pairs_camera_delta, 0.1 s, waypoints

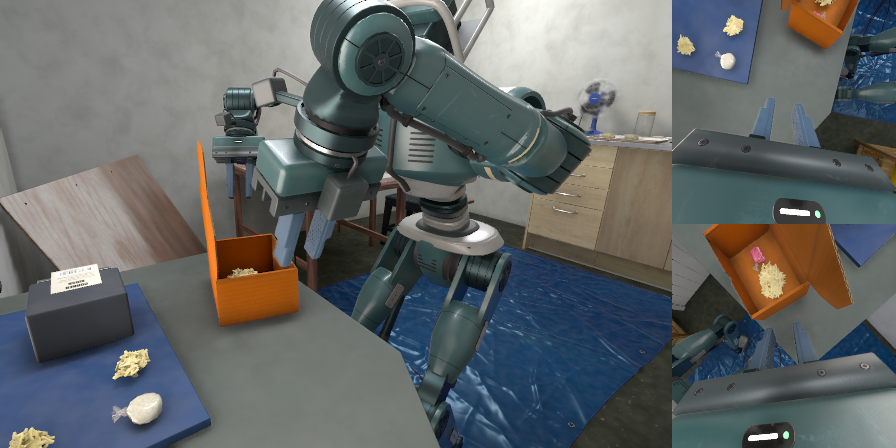R -208 -68 832, 3 99 -15, -100 2 -7, 26. L -38 26 402, -27 75 61, 80 -17 57, 26. Base. Camera 358, 1 -95 -31

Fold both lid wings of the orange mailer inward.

R: position x=+0 y=+0 z=+0 rotation rx=-0.2 ry=-0.3 rz=-0.2 | L: position x=+0 y=+0 z=+1 rotation rx=-0.1 ry=+0.6 rz=+0.1 | base forward=-6 left=+15 turn_left=-8.8
